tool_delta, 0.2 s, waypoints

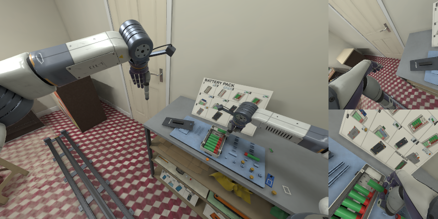R 370 494 440, -15 98 -13, 60 19 78, 6, tips 18 32 107, 18 61 108, 7 45 63, -10 42 56, -22 42 51. L -83 218 446, 0 100 0, 23 0 -97, 96, tips 15 12 123, 21 -106 124, 4 -106 125, -13 -107 122, -28 -104 102. Base. Camera 559, 0 58 81, 100 0 0

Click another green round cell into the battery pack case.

R522503513498500500494t501513494i502489494m500499500r500500500l501499501 L500500500500500500500
